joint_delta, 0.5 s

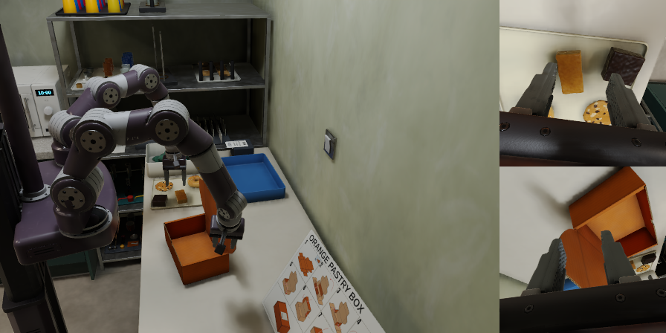R joints 19 27 43 85 42 38 -122, 429 -218 1016, 5 42 -91, -92 38 13, 44. L joints 23 55 18 92 -2 16 49, 422 347 919, -2 0 -100, -94 33 2, 61. Torso joints 865. Base. Camera 98 -1112 1803, 37 80 -48, 91 -41 2

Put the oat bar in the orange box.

R541577487411466589363500 L537631476363518524596500
